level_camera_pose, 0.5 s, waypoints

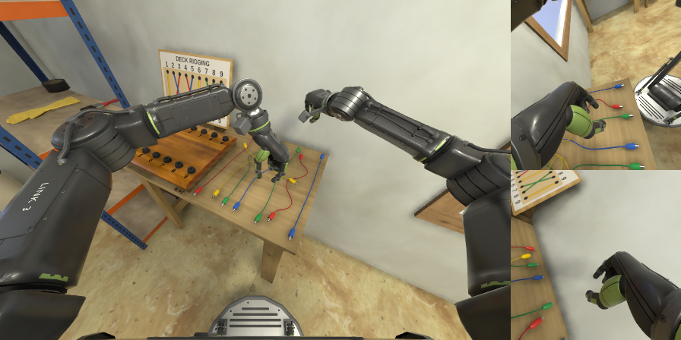R 203 315 590, 10 86 49, -28 -45 85, 16, tips 15 25 124, 15 68 125, 7 43 74, -10 40 66, -22 40 59. L 33 363 324, -22 97 -13, -97 -19 17, 16, tips 15 -25 125, 15 -69 126, 7 -43 74, -10 -40 66, -21 -39 59. Base. Head 0 46. Camera 526, 0 72 69, 100 0 0
R551579397510586549472455585016t500500500i500500500m500500500r500500500l500500500 L508591331478597487403481517016t500500500i500500500m500500500r500500500l500500500 B500500500 E500500

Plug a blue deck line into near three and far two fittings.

R572602396527579555428479566015 L520603317473585456408490538015l501500499
